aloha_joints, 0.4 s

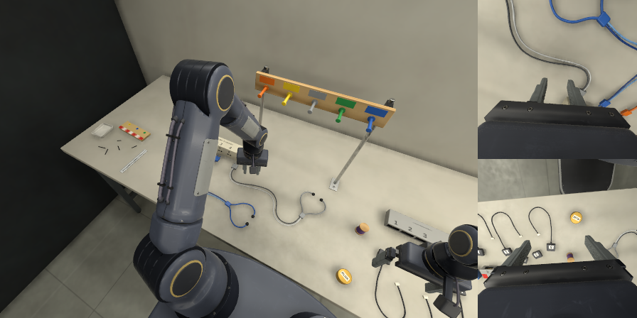R joints 8 5 -1 130 -28 45 11, 308 -280 185, 0 0 -100, 0 100 0, 110. L joints -11 45 -17 101 -15 33 32, 488 212 75, 5 1 -100, -36 93 -1, 40. Torso joints 563. Base. Camera 39 34 770, 54 29 -79, 46 -89 0
[-0.186, 0.790, -0.301, 1.759, -0.270, 0.568, 0.562, 0.36, 0.145, 0.086, -0.021, 2.269, -0.495, 0.791, 0.187, 1.00, 0.563, 0.000, 0.000, 0.000]

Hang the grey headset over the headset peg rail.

[-0.402, 0.844, -0.370, 1.772, -0.146, 0.596, 0.918, 0.36, 0.146, 0.086, -0.021, 2.269, -0.494, 0.790, 0.186, 1.00, 0.563, 0.000, 0.000, 0.000]
